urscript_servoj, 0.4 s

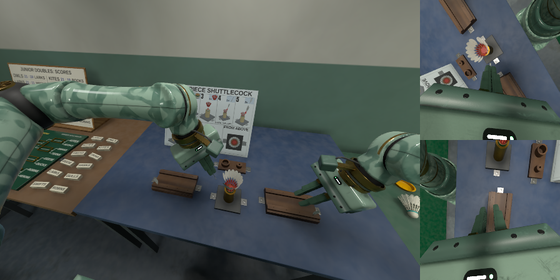R joints 92 67 -86 129 121 -81 -25, 385 -192 987, 3 41 -91, 95 28 15, 16. L joints 105 40 -90 125 119 -84 -30, 394 63 1032, 6 -34 -94, -64 71 -30, 0. Torso joints 309. Base. Camera 160 17 1353, 73 15 -66, 20 -98 0
servoj([1.6100, 1.1722, -1.4945, 2.2568, 2.1147, -1.4167, -0.4363]) # right
rq_move(218) # right
servoj([1.8361, 0.6903, -1.5654, 2.1810, 2.0779, -1.4662, -0.5174]) # left
rq_move(255) # left
set_torso([0.309])
set_base([0.000, 0.000, 0.0000])

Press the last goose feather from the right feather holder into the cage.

servoj([1.5220, 1.3280, -1.5181, 2.1651, 2.1856, -1.3371, -0.5007]) # right
servoj([1.7706, 0.6302, -1.5861, 2.1443, 1.9715, -1.3945, -0.5885]) # left
set_base([0.000, 0.000, 0.0001])
